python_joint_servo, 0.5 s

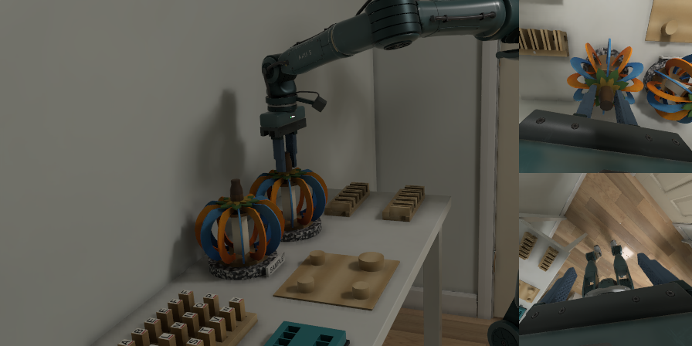R joints 113 29 -81 111 -64 101 -94, 345 -72 406, 0 0 -100, 0 -100 0, 110. L joints 54 96 -73 84 96 -72 -165, 315 620 155, 0 0 -100, -46 89 1, 33. Torso joints 464. Base. Camera -858 1257 518, 87 -42 -27, -46 -89 -8
right.servo_j([1.969, 0.513, -1.418, 1.943, -1.113, 1.754, -1.640])
right.gripper.move(0.110)
left.servo_j([0.945, 1.683, -1.268, 1.474, 1.667, -1.264, -2.882])
left.gripper.move(0.033)
torso.move(0.464)
base.move(0.000, 0.000, 0.000)

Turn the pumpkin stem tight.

left.servo_j([0.923, 1.689, -1.243, 1.475, 1.676, -1.268, -2.253])
